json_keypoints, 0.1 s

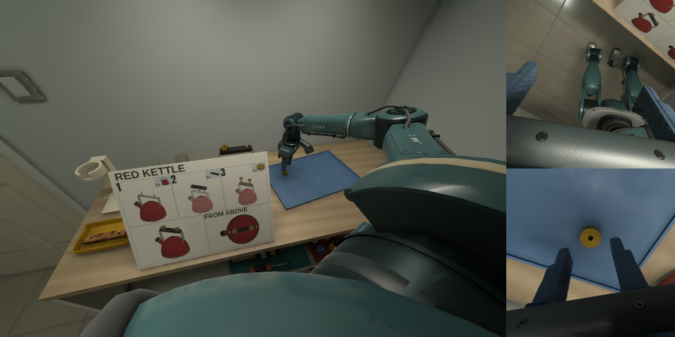R 476 -485 61, 1 0 -100, -38 92 0, 42. L 357 215 499, 0 0 -100, 0 -100 0, 110. Base. Head -34 43. Camera 98 -47 565, 60 -41 -68, -57 -82 0
{"right": {"points": [475.0, -484.8, 181.2, 487.9, -513.6, 61.3, 464.2, -456.0, 61.1]}, "left": {"points": [357.1, 215.4, 619.0, 357.3, 150.2, 499.1, 357.1, 280.2, 498.9]}, "base": [0.0, 0.0, 0.000], "head": [-0.601, 0.750]}

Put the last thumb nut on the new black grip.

{"right": {"points": [474.8, -485.5, 174.2, 488.7, -513.7, 54.2, 462.3, -457.2, 54.1]}, "left": {"points": [356.7, 215.4, 618.9, 356.9, 150.4, 498.9, 356.7, 280.4, 498.8]}, "base": [0.0, 0.2, 0.000]}
